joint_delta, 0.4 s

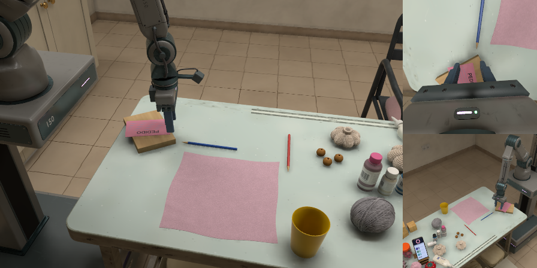R joints -10 37 3 130 -9 10 10, 439 80 58, 6 1 -100, 18 -98 0, 48. Torso joints 521. Camera 692 -731 673, -16 77 -61, 98 20 0

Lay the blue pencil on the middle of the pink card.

R540575504327529597510477
